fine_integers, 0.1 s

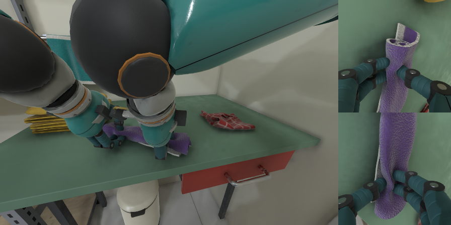R 443 8 897, 61 -9 -79, 78 -10 62, 7, tips 0 -20 145, 12 5 146, -12 3 147. L 471 140 895, 61 -11 -79, 78 -12 62, 9, tips 0 11 144, 12 -15 146, -12 -16 146. Base. Head 0 24. Camera 200 0 1074, 91 0 -41, 0 -100 0
44264,778,89745,19346,16986,5835,732,0,-2035,14518,1152,502,14631,-1151,312,14708,47132,14026,89502,19554,16676,5661,918,0,1079,14360,1151,-1500,14581,-1152,-1599,14605,0,0,0,-14,4183

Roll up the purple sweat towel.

44287,719,89675,19345,17002,5819,51,0,-965,14151,1152,-357,14241,-1152,-713,14222,47161,14036,89473,19556,16692,5660,41,0,380,14066,1152,-1072,14420,-1152,-983,14372,-199,-3088,534,-15,4176
